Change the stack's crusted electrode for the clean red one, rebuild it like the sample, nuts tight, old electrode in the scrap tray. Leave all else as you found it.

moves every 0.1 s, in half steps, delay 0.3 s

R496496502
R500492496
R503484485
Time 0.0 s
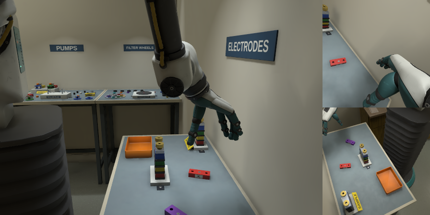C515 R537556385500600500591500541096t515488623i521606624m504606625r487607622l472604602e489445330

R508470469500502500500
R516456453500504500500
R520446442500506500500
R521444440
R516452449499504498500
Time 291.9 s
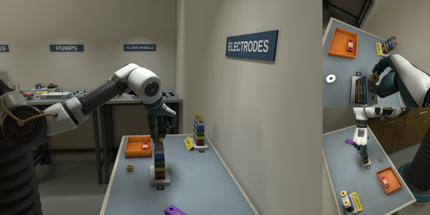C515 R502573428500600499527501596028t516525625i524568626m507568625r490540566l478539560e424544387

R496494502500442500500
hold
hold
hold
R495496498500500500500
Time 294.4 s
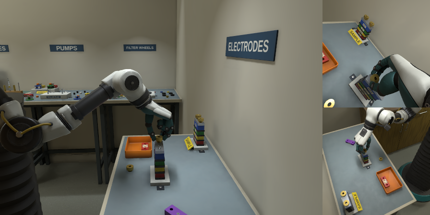C515 R502573428499600501597500524017t515531624i524562625m506565625r490541557l479540552e411557397

R497496495498608501500r500501499l500501499
R497496495497606499500
R495496496497606499500
R495496496498608501500
R495496496498604501500
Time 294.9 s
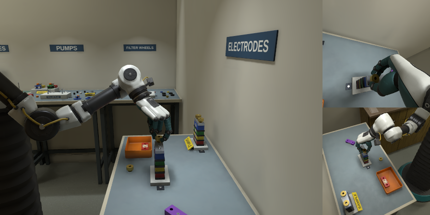C515 R503573429500600501581501442018t516531624i525562625m506565625r490542556l478541551e411556417

R493496495498568501500
R493496495498530501500
hold
hold
R496496500500500500500t499517495m500493498r500501500
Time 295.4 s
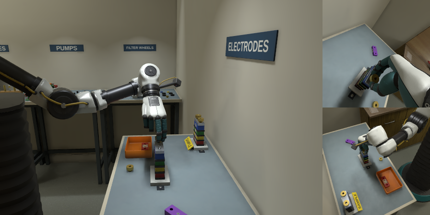C515 R503573428501600500517500401018t516530625i524561625m506564625r490543556l478542550e422542431

hold
hold
hold
R494496497501496502500t499515496i498493498
R494496497501488502500t499507498i499497499m500497499
R494498497501462502500t500499500i500501500m500501500
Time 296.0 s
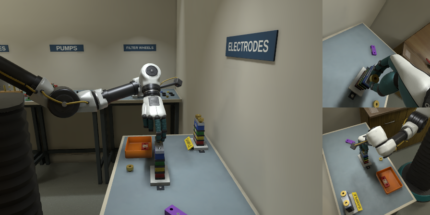C515 R503573428501600500515499401018t516530625i524561625m507564626r490543556l478542550e423542431

R494498497500432500500t500498500i500502500m500503500
R494498497500410500500t499496500i500504500m500505500
R496498497500398500500t499496500i500504500
R498496501500394500500
R499496503499394498500t499499500i500502500r500499502l500499501
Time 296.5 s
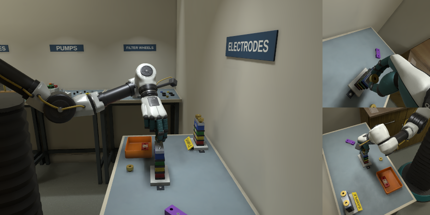C515 R502573428500600500546500411023t517528625i525564626m507566626r490543556l478542550e416550426

R498496501499394498500r500500504l501498505
R497496499500394500500i499501500m500499500r500499504l500499504
R496496502500396500500r500497504l501498504
R496496502500394500500r500497504l501499504
R496496502502394499500r500499504l501499504
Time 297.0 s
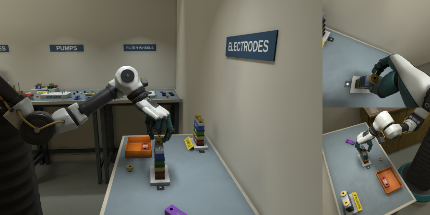C515 R502573428500600499599500484029t516524625i524568626m507569626r490543559l478540553e410559406

R497494499503394501500r500501503l500501503
R497494499501396502500t500501500r500500502l500500502
R498494501501394502500r500500502l500500501
R498496501503396501500
R498496501503396501500
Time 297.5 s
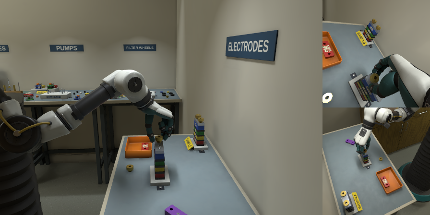C515 R502573428500600499578501563029t515524625i524569626m507568626r490540564l479539558e414553388

R498496501500402500500
R497494504500408500500
R496494502500432500500
R496494500500466500500
R495496498
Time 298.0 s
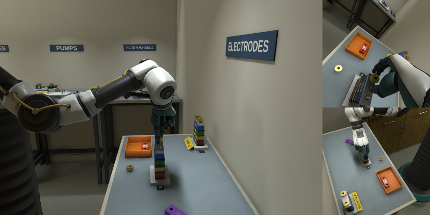C515 R503573428500600499489501599028t516525625i524569626m507568626r490540566l479539559e433535396

hold
hold
R498496501500502500500t499506500i500494500m499494500
hold
R496496502500502500500t500506500i500494500m500494500
